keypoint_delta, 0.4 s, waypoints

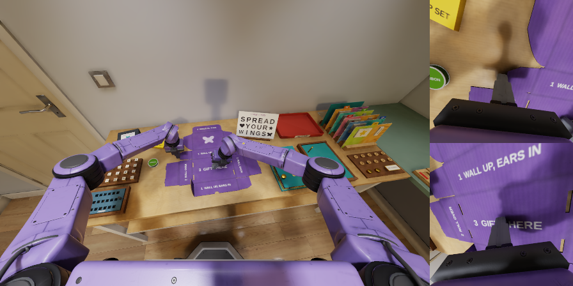R -3 685 408, -38 93 0, 92 38 14, 0. L -212 680 476, -1 100 5, 99 1 15, 0. Base. Head 0 50. Camera 1501, 0 77 64, 100 0 0

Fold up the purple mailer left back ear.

R500507500495499498504502499 L529458506507500500498500499 B500500500 E500500
